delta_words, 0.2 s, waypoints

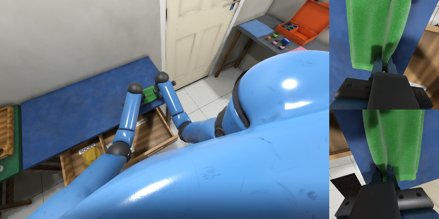R -38 745 515, -10 98 18, -48 -21 85, 17. L -175 744 441, -11 98 19, 49 22 -85, 15. Base. Camera 1543, 0 88 47, 100 0 0

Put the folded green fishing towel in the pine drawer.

R right 1 down 4 tipaway 0 close 8 L down 3 tipaway 0 close 8
